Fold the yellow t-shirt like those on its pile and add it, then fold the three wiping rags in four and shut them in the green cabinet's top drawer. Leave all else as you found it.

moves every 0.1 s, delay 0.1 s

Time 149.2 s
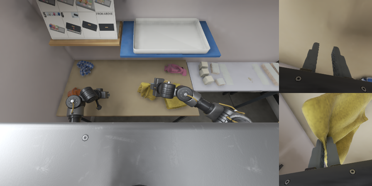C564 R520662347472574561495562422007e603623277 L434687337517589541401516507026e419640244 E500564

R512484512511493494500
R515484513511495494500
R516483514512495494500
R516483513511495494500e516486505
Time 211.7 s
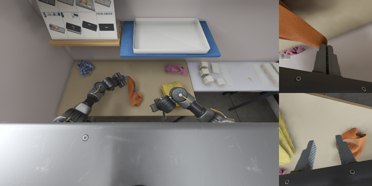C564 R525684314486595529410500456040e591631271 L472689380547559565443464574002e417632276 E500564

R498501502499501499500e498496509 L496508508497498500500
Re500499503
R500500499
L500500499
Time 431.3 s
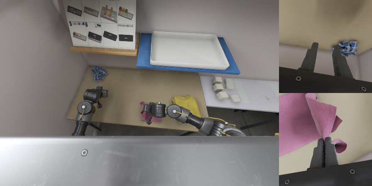C560 R511690326470586540406465504002e594631271 L428679358500577563400493507030e420641246 E500560

R518508498500500504500
R518509498500499504500
R518509497500500505500
R519509497500500504500
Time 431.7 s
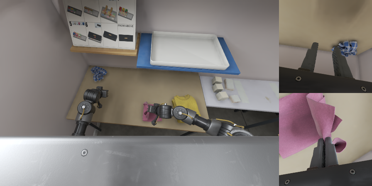C560 R518693325465585540409460504002e603628268 L428679358500577563400493507030e420641246 E500560

R518508498500500504500
R518508499500500504500
R515510498
R512511498501500502500
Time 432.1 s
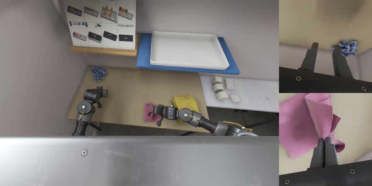C560 R524696324461583540410456504002e608627265 L428679358499577563400493507030e420641246 E500560

R510512498
R510512498
R510512498500500501500
R510512498
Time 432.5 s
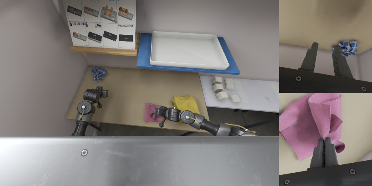C560 R529701323460582540411455504002e610626262 L428679358500577563400493507030e420641246 E500560

R510512499
R510512499500500501500
R510511499
R510511498
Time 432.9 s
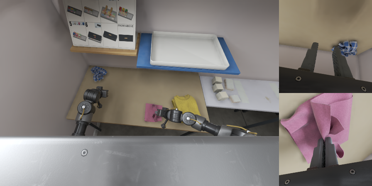C560 R532705323459582540412454504002e611626261 L428679358499577563400493507030e420641246 E500560

R510512498
R509512498500499501500
R506508499e503498502
R503503499
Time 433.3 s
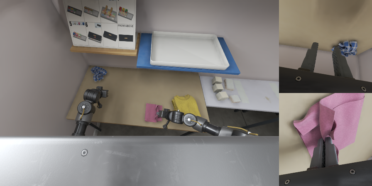C560 R535710323458581540412453503002e611626259 L428679358499577563400493507030e420641246 E500560

hold
hold
hold
hold
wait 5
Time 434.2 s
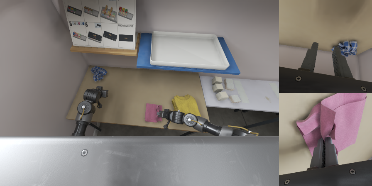C560 R536710322458581540412453503002e612626260 L428679358499577563400493507030e420641246 E500560

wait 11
R504501499499502493523
R509501498498503486500
R513501497498504481500
R516501497498503481500
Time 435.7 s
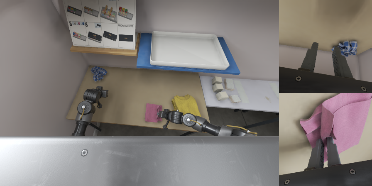C560 R539710322471587540406466507022e611626261 L428679358499577563400493507030e420641246 E500560

R517500496498503482500
R518500496499503484500
R517499496499503486500
R516497496499503489500
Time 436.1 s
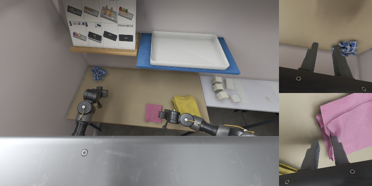C560 R544710320489591539402484510025e610627262 L428679358499577563400493507030e420641246 E500560

R513489496501502493500
R507480496504500499500e516490499
R496465497507499505500e521487498
R486452499508498509500e522486497
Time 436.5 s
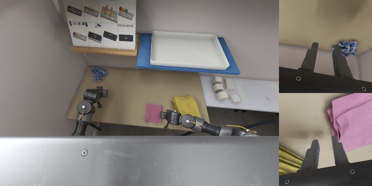C560 R548703319495590543401489511025e614624261 L428679358500577563400493507030e420641246 E500560

R479445499509498512500e519487496
R479447500509497512500
R485464500506498508500
R493483500503499504500
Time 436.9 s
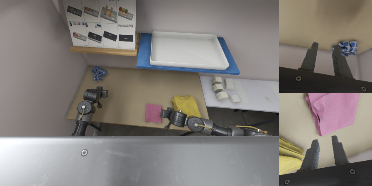C560 R542686319483585551403476507025e619621260 L428679358500577563400493507030e420641246 E500560

hold
hold
hold
B504500499
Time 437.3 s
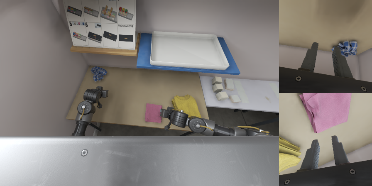C560 R541684319481583552404474506025e620620260 L428679358499577563400493507030e420641246 E500560

B515500495
B531500489
B546499484
B556499481
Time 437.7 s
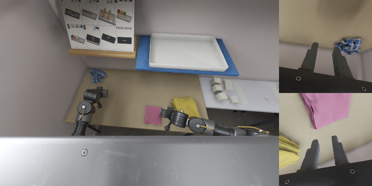C560 R541683320481583552404474506025e620620261 L428678359500577564400493507030e420641246 E500560

B559499481
B556499482
B545499484
B531500489
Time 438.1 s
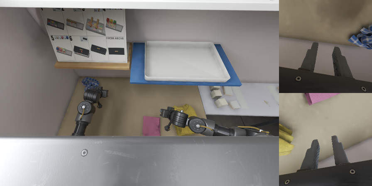C560 R541684318481584551404474506025e620620257 L428679357499578563400493507030e420641241 E500560

hold
hold
hold
hold
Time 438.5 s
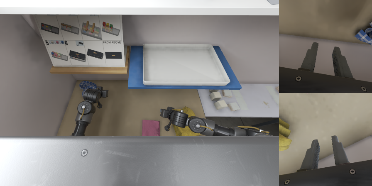C560 R541684319481583552404474506025e620620260 L428679358499577563400493507030e420641247 E500560

hold
hold
hold
hold
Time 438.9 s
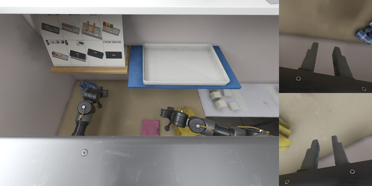C560 R541684318481584552404474506025e620620259 L428679358499578563400493507030e420641245 E500560

hold
L494502498501495496492
L488506499501489491500
L484508499502486488500
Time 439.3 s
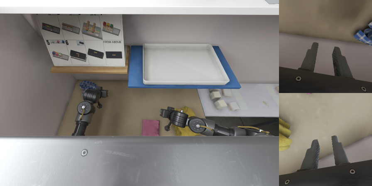C560 R541684319481583552404474506025e620620260 L426680358499577564400498501022e421641245 E500560

L485507498502486488500
L484507497502486488500
L484507497502485488500
L484507498502485488500
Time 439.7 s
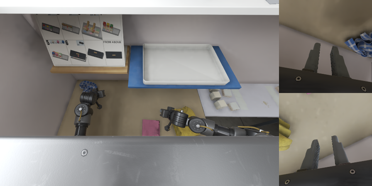C560 R541684319481583552404474506025e620620260 L420683357500575566403514483022e427642244 E500560

L484507498502485488500
L484508498502485488500
L484508497502485488500
L484507498503486488500
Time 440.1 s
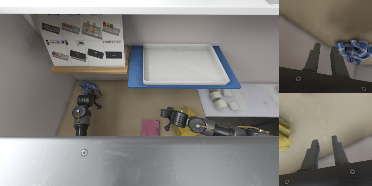C560 R541684319481583552404474506025e620620260 L415685356498574567410528467022e430642243 E500560

L484507498502486488500
L483507498502486488500
L483507498502485488500
L483507498502485488500
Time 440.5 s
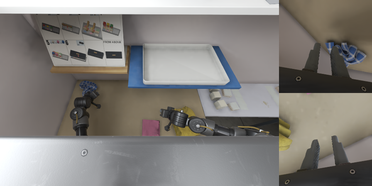C560 R541684319481583552404474506025e620620260 L409688355498572569423543453022e434642244 E500560

L484506498502485488500
L484507497502486488500
L484509498502486488500
L483513501503485488500
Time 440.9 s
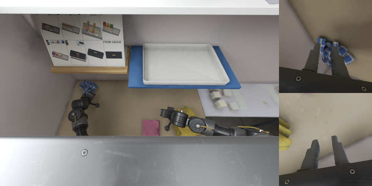C560 R541684319481583552404474506025e620620260 L403691354496571570441555441022e436642246 E500560

L484518506504484488500
L484522508504484488500
L484524509504484488500
L484523509504484488500
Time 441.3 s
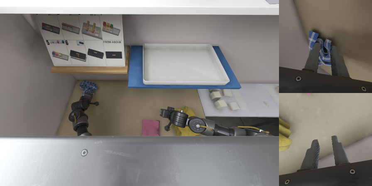C560 R541684319481583552404474506025e620620260 L397697357492568573463566434022e437641251 E500560

L485522508503485488500
L490514505502490492500
L495506503
hold
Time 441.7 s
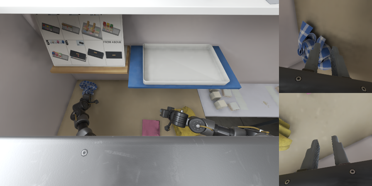C560 R541684319481583552404474506025e620620260 L392705359489567574483572432022e436640257 E500560

hold
hold
L500504505
L499508510
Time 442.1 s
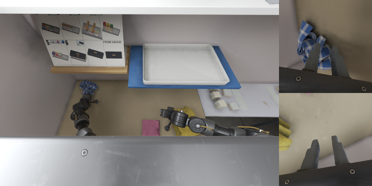C560 R541684319481583552404474506025e620620260 L392704359489567574483572432022e436640258 E500560

L498511513
L498511513
L499507512
L499504512
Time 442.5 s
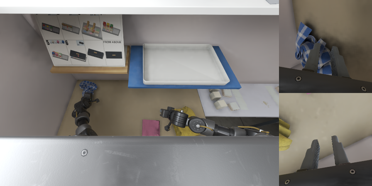C560 R541684319481583552404474506025e620620260 L392708364489567574483572432022e433639262 E500560

L499501511
L499501510
L499501507
hold
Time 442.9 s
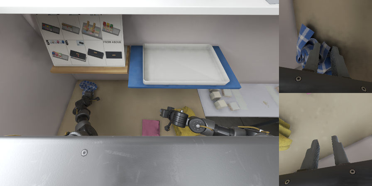C560 R541684319481583552404474506025e620620260 L391709368489567574483572432022e431638267 E500560

hold
hold
L500500500500500500497
L500501501500500500496
hold
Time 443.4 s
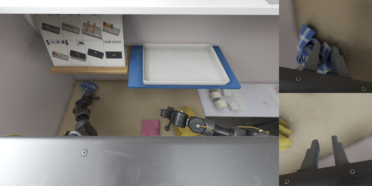C560 R541684319481583552404474506025e620620260 L391709369489567574483572432018e430638268 E500560

L500501502500500500497
L499500502
L499500502500500500497
hold
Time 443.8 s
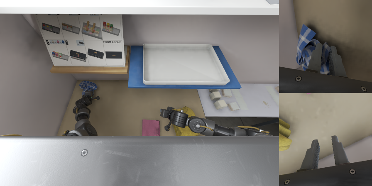C560 R541684319481583552404474506025e620620260 L391710369489567574483572432012e430637269 E500560

L500501501500500500497
L499501502
L499501502500500500497
L499500502
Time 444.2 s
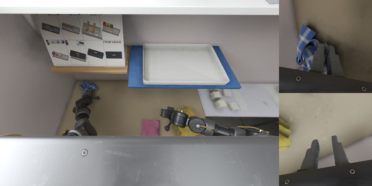C560 R541684319481583552404474506025e620620260 L390710370489567574483572432002e429637269 E500560

L499500502
hold
L499500501
L500501501
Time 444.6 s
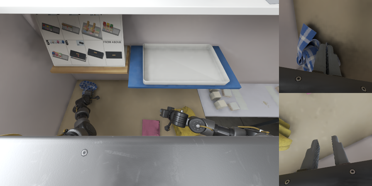C560 R541684319481583552404474506025e620620260 L390710371489567574483572432002e428637270 E500560

hold
hold
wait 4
L502493497500502501500
L503487494500504503500
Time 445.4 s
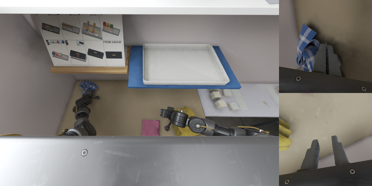C560 R541684319481583552404474506025e620620260 L390710371489567574483572432002e429637270 E500560

L503482492499505504500
L503482492499505505500
L503482492499505505500
L504482492500506505500
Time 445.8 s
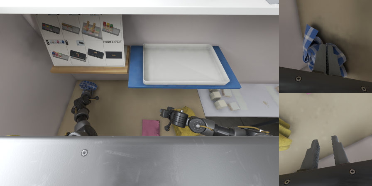C560 R541684319481583552404474506025e620620260 L391705369490567573477570433002e431638266 E500560

L505481492500508507500
L508479490499511510500
L510479489498514513500
L511478488498515513500
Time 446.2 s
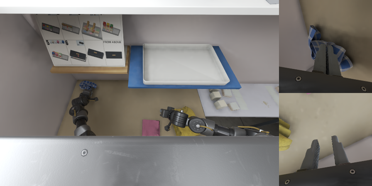C560 R541684319481583552404474506025e620620260 L394696365491567574461566436002e433641257 E500560

L510478488498515513500
L510478488499514512500
L510479489499514512500
L510479489499515513500
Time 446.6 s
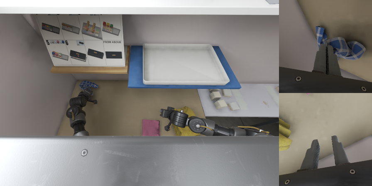C560 R541684319481583552404474506025e620620260 L398688360494567574439556444002e432642249 E500560

L511480490499515513500
L512483491499514512500
L512484493499513512500
L512485493499513512500
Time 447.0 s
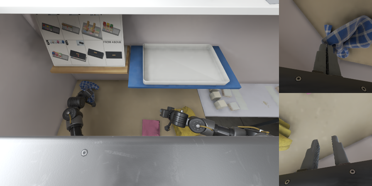C560 R541684319481583552404474506025e620620260 L401682357496568573423545455002e430642245 E500560

L512484492500513513500
L511484491500513512500
L512484492500513512500
L512484492500513512500
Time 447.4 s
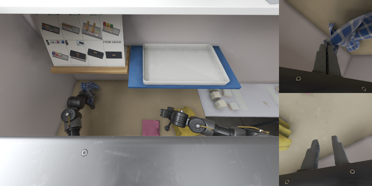C560 R541684319481583552404474506025e620620260 L406675353498568573409529470002e426642239 E500560

L512485493500513513500
L511485493500513512500
L508490495500509508500
hold
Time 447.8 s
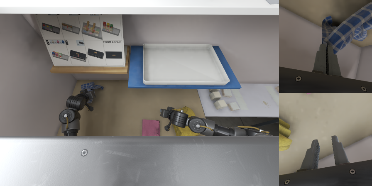C560 R541684319481583552404474506025e620620260 L411669351499568573402514486002e422642235 E500560

hold
hold
hold
hold
hold
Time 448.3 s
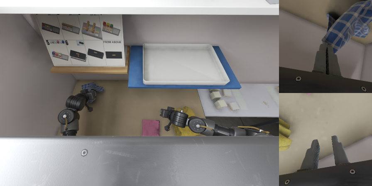C560 R541684319481583552404474506025e620620260 L411669350500568573402513488002e422642235 E500560

B496500501
B485500505
B469500512
B455499520
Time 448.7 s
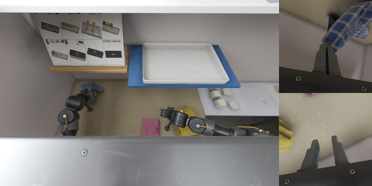C560 R541684318481584551404474507025e620620259 L411669349500568573402513488002e422642235 E500560

B445498526
L498497494 B442498525
L499499498 B445498522
B454498519
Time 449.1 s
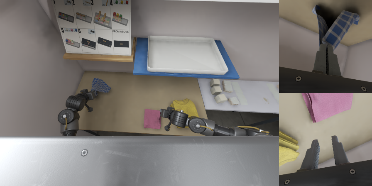C560 R541684319481583552404474506025e621620263 L411669351500568574402513488002e423642240 E500560

L502501504 B469499513
B485499506
hold
L500503504499500500500
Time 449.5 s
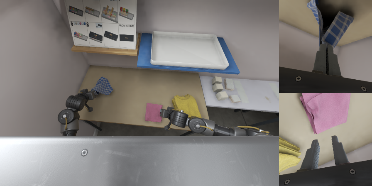C560 R541684319481583552404474506025e620620261 L411668351500567574402513488002e422642237 E500560

L500502502
hold
hold
hold
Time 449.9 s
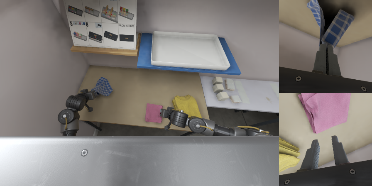C560 R541684319481583552404474506025e620620260 L411669350500568573402513488002e422642235 E500560

hold
hold
hold
hold
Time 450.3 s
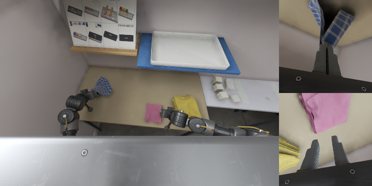C560 R541684319481584552404474506025e620620259 L411669350500568573402513488002e422642235 E500560

hold
B500500500
hold
R500500500500500500504
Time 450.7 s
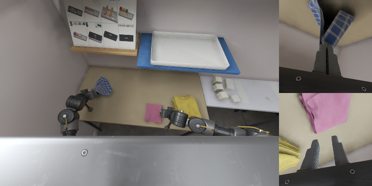C560 R541684319481583552404474506025e620620260 L411669350500568573402513488002e422642236 E500560

R495499502502497501500 L505494501501503503500
R488498504506492501500 L512485503501508506500
R483497507510488502500 L518477505502512510500
R481496508511487502500 L520475506502514511500
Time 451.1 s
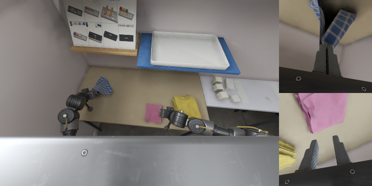C560 R538684320477581554404473499029e620620260 L414666351501567574401508494002e422642236 E500560

R481496508511487502500 L521475506502514511500
R480496508511486502500 L520475506502514511500
R480496507511486503500 L521475506503514511500
R480495507511486503500 L520475506503514511500
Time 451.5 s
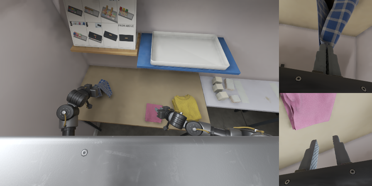C560 R530682323465572560407472478029e618621260 L421656353505566575401493512002e418641239 E500560

R480495506511487503500 L521475506502514511500
R480495507511487502500 L521474507502514511500
R477497509511487502500e493502510 L523474506503514510500
R473498510513486502500e488504512 L526471505505515510500
